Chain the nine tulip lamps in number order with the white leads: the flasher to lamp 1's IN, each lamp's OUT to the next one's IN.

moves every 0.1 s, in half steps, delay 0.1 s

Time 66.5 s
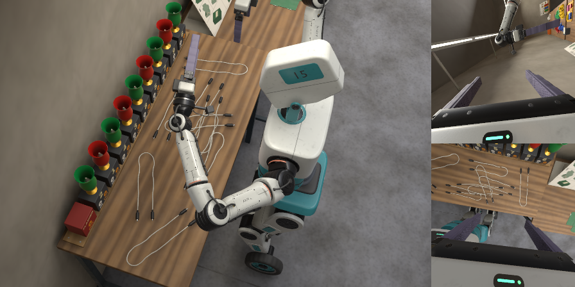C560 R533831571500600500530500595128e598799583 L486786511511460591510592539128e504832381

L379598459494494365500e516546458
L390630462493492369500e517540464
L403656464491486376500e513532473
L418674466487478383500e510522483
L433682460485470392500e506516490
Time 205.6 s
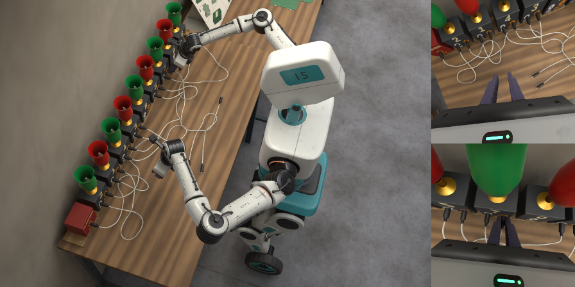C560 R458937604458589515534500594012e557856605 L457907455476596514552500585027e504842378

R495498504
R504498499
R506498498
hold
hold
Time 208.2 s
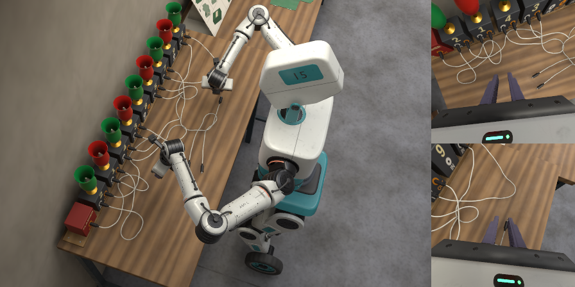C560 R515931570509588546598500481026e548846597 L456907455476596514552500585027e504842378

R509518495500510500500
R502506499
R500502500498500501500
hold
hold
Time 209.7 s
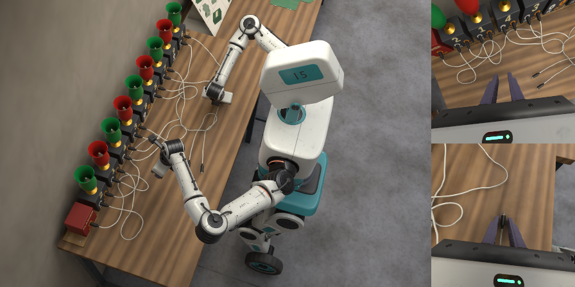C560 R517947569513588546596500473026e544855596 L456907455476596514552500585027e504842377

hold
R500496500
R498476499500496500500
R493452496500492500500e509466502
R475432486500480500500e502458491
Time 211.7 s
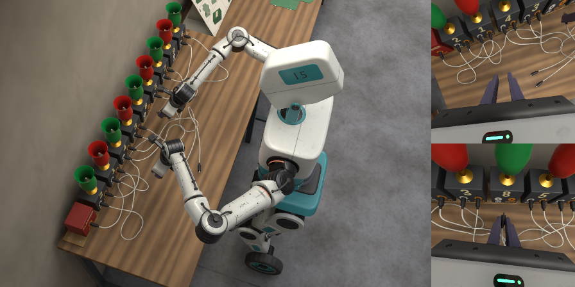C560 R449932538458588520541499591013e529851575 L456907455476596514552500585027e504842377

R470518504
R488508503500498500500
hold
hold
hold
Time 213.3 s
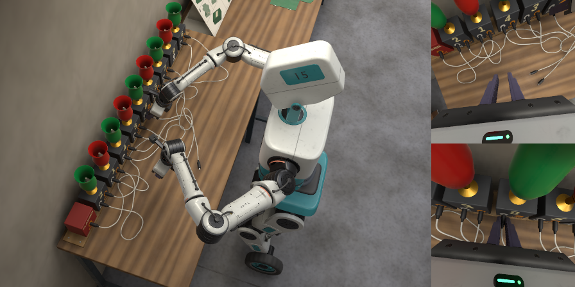C560 R436937539458590515533499594013e526859568 L457907455476596514552500585027e504842377

R491498505
R501500502
R502500499
R502500499
hold
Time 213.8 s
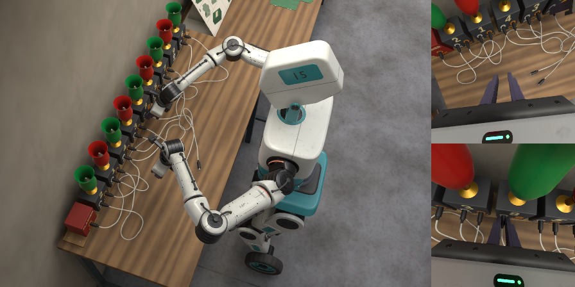C560 R436937540456588516533500594013e526858570 L456907455476596514552500585027e504842377

hold
R502500499500500500514
hold
hold
hold
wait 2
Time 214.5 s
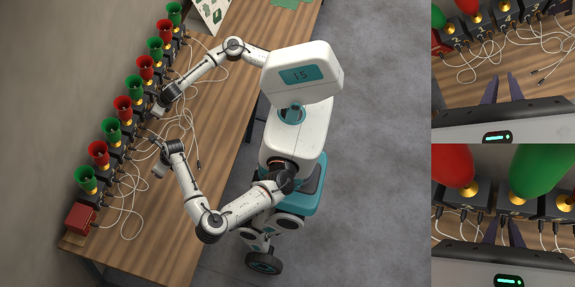C560 R436937539456588516533500594027e526858570 L456907455476596514552500585027e504842377

R507490496500498500500e503484503
R522474490500494500500
R539462475498482501500
R552456457498466501500
R559458442500450500500
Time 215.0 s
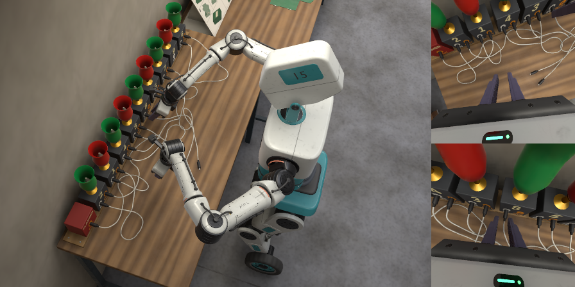C560 R443930535454588510523501597027e529854574 L456907455476596514552500585027e504842377

R561468429500440500500e526476534
R562478423499436498500
R559486420499434498500
R556494418500432500500
R554502419500432500500
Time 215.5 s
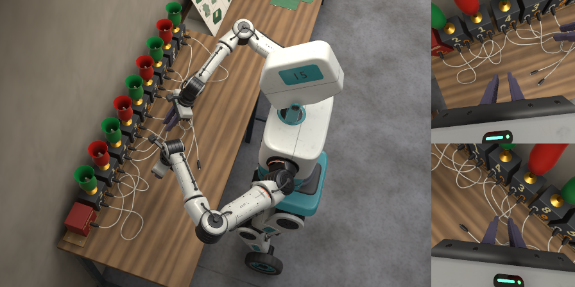C560 R459923515456588483465500594027e535849583 L456907455476596514552500585027e504842377

R553508419499432498500e492516494
R549514420499432498500e486520485
R545522423500432500500e483534484
R543532428500432500500e479542477
R537538440500440500500
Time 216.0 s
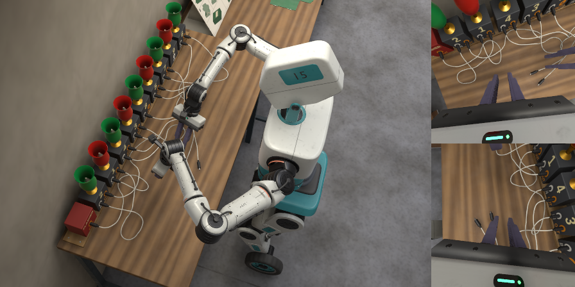C560 R473927493475588460415500553027e533855582 L456907455476596514552500585027e504842377

R524540460500456500500
R513532480500474500500
R504516493
R500504500
hold
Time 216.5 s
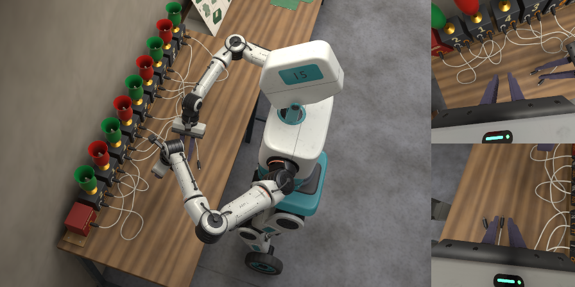C560 R478935485488588455404500526027e529864576 L456907455476596514552500585027e504842377

hold
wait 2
R500530500500498500500
R499556498
R501556498
R501540498e499514496
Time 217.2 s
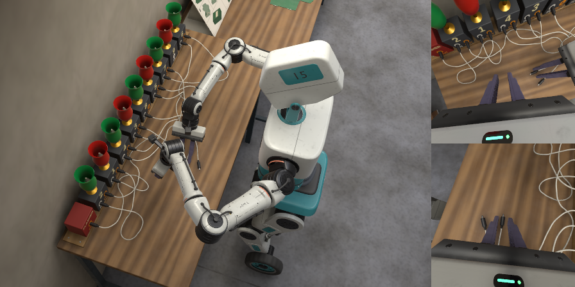C560 R478943485488588455403500525027e529867576 L456907455476596514552500585027e504842377

R500524500
R500512500500500500473
hold
hold
hold
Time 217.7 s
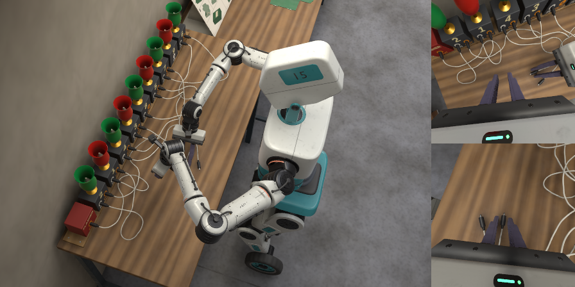C560 R478947485488588455403500526027e528870575 L456907455476596514552500585027e504842377

hold
hold
R499496502
R499474504500502500500
R496450509498508501500
R490428525500526500500
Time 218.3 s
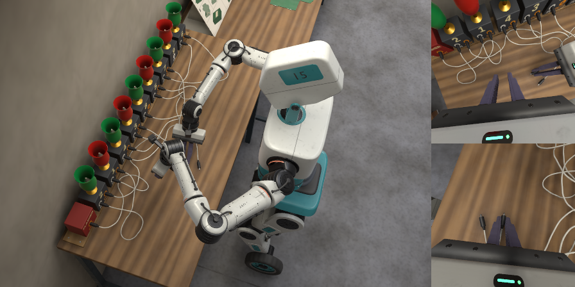C560 R478945485488588455403500526013e529869576 L456907455476596514552500585027e504842377

R486418547500546500500e522432535
R476428571500560500500
R470448587500568500500
R464470597499572498500
R462486604499576498500e525468522
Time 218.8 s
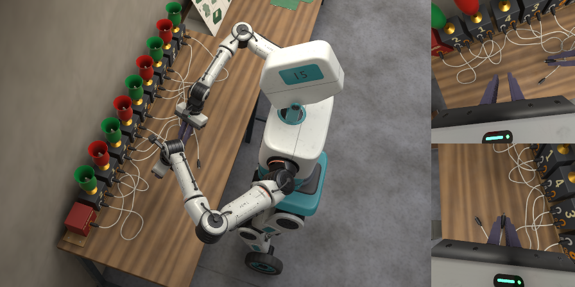C560 R473926501468588464425500566013e536854586 L456907455476596514552500585027e504842377

R458498605500576500500
R456506605502574499500
R451516602502572499500
R448524597500570500500
R444534590500566500500e480512479
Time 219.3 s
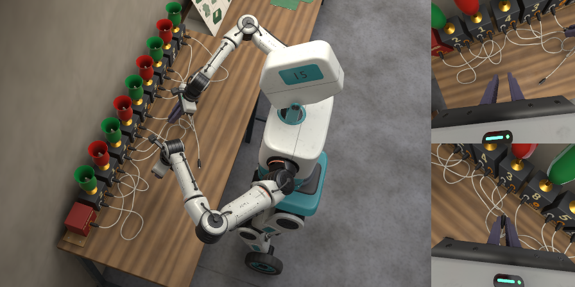C560 R459927532453588497493500600013e539851589 L456907455476596514552500585027e504842377

R441538580501558502500e473516470
R445532557501540502500
R455528533500522500500
R473516514501510502500
R490506503
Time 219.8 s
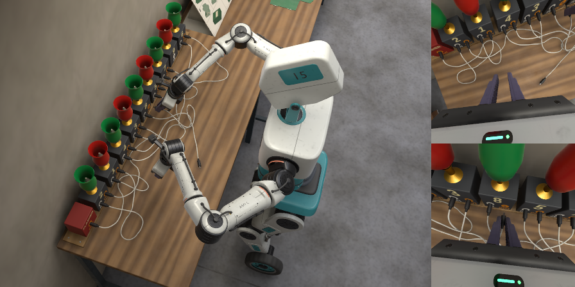C560 R446935549456589515532500595013e533855583 L456907455476596514552500585027e504842377

R498500501
hold
hold
hold
R492502500
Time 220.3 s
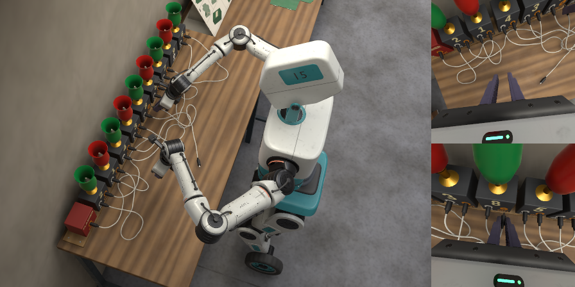C560 R445936549455588515533500594013e533856582 L456907455476596514552500585027e504842377

R484504502
R482504503
R483500505
R483498507
R481496507
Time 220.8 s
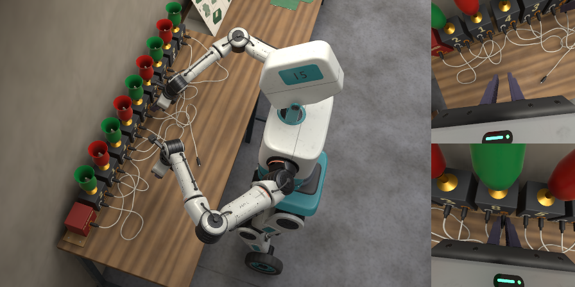C560 R441937550455588515533500594013e532858580 L456907455476596514552500585027e504842377

R475496509
R472498510
R475498509
R481496507
R493498504
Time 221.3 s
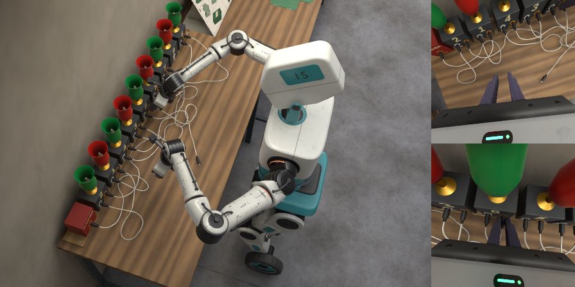C560 R440937551457589515533500594013e530859578 L457907455476596514552500585027e504842377

R502498499
R504498499
Re500492500
hold
hold
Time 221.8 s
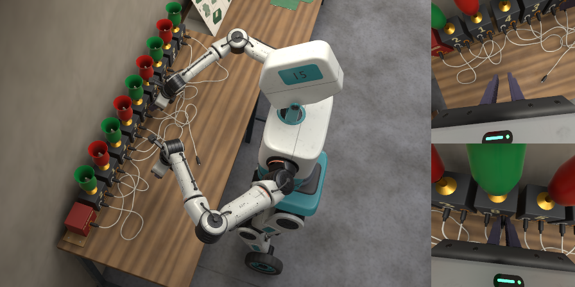C560 R440937551455588515533500594013e531858579 L456907455476596514552500585027e504842377

R502498499500500500514
hold
hold
hold
hold
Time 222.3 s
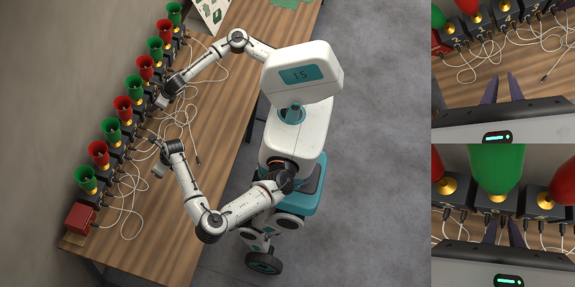C560 R440937550455588515533501594027e531858579 L456907455476596514552500585027e504842377

hold
R504498499502498499500
R516482491502494499500
R534466480500484500500
R552458461499464498500
R566456445499444498500e542470549
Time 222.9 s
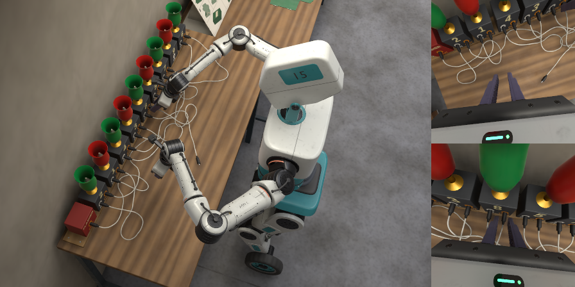C560 R445932547454588511523500597027e535853585 L456907455476596514552500585027e504842377

R568464432499432498500e541478545
R569474425499426498500e538490539
R566482422499424498500e526500528
R564490422499426498500e518506520
R560498423499426498500e507512511
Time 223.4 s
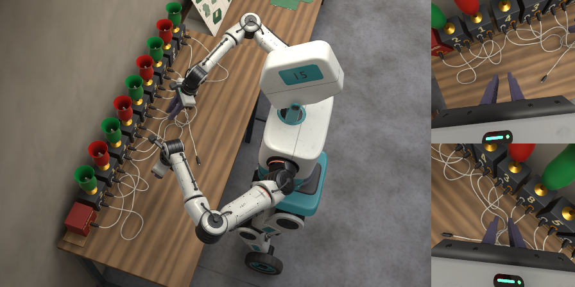C560 R462923530456588484465499594027e543850594 L456907455476596514552500585027e504842377

R558500424499426498500e499516502
R556504425499426498500
R556510425500424500500
R552514426500424500500
R551518428500426500500
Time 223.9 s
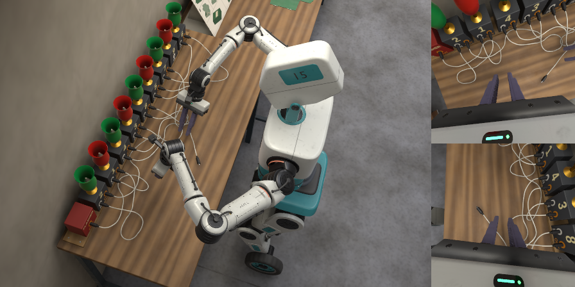C560 R478924509478589459412499547027e542855593 L456907455476596514552500585027e504842377

R548526433500426500500e461532455
R544532440500428500500e462530450
R533534454498444501500e469530457
R521536471498462501500
R509524489500480500500
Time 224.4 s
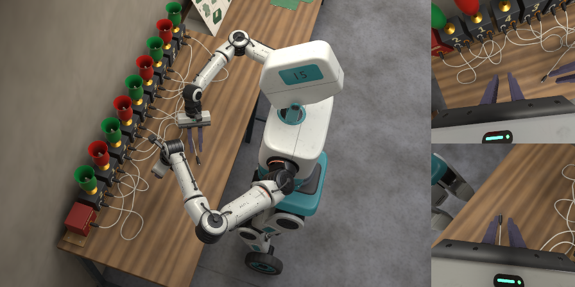C560 R491933490509588454402500480027e531866580 L456908455476596514552500585027e504842378

R501510498
hold
hold
hold
R501528502500498500500
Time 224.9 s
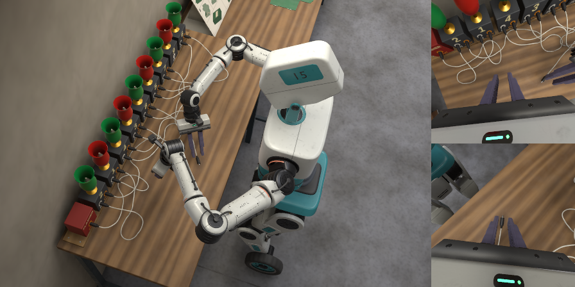C560 R492935490512588455403500475027e530867579 L456907455476596514552500585027e504842378

R501556502
R500556500500498500500
R500540500
R500524500
R502512499500500500473
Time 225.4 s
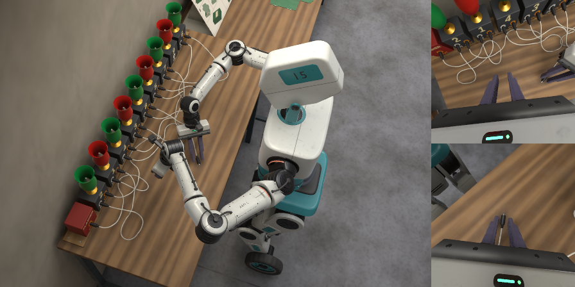C560 R492946490513588455404500473027e530873578 L456907455476596514552500585027e504842377

hold
hold
hold
hold
hold
R499496502500502500500
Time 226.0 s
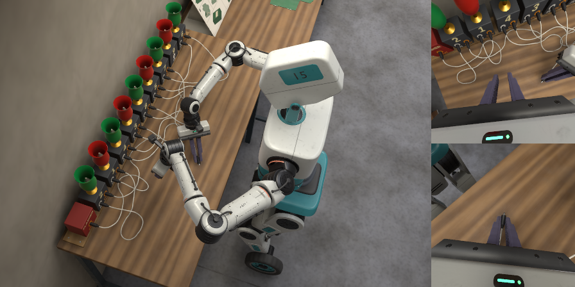C560 R492947490513588455404500473013e530874577 L456907455476596514552500585027e504842377

R500476506500506500500e503478510
R500454515500516500500
R498438538500536500500
R495432564500556500500
R494440585500566500500
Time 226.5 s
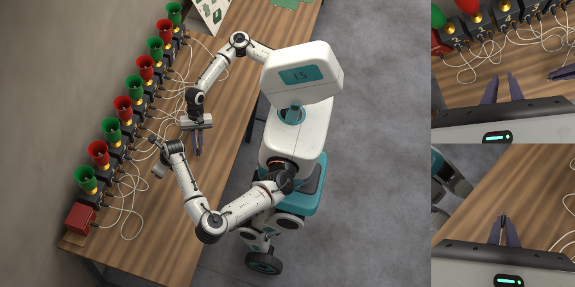C560 R491934498499588453400499500013e537865589 L456907455476596514552500585027e504842377

R495454595499570498500e577450576
R494468601499570498500
R493476604499570498500
R492482608500568500500
R493488610502568499500
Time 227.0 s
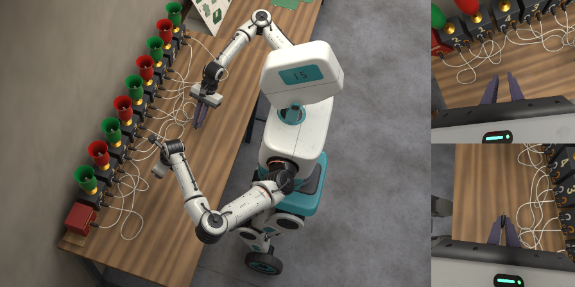C560 R490926524473588461418500558013e555856604 L456907455476596514552500585027e504842377

R491492610501566498500
R489494611499564498500e556492522
R489498613500562500500e550496517
R491500612502560499500e544502515
R489504611502558499500e534506511
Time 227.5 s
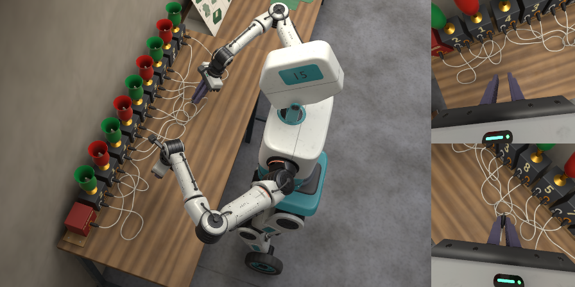C560 R488924555456588484467500594013e574855613 L456907455476596514552500585027e504842377

R487506611502556499500e525506508
R487508611500552500500e520506505
R486510609500548500500e513502503
R484512608502544499500
R482512607502538499500
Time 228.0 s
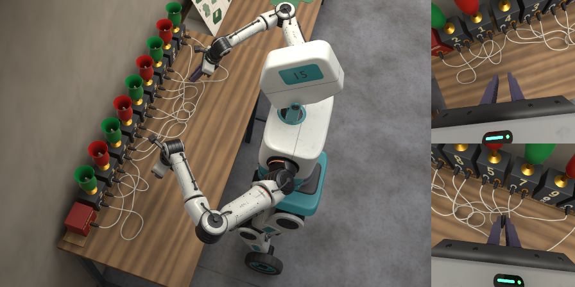C560 R484926586454588508517500599013e581856615 L456908455476596514552500585027e504842377

R479516603502526499500
R476520600500512500500
R471524597501504502500
R465528591e478508496
R463526568e467506492
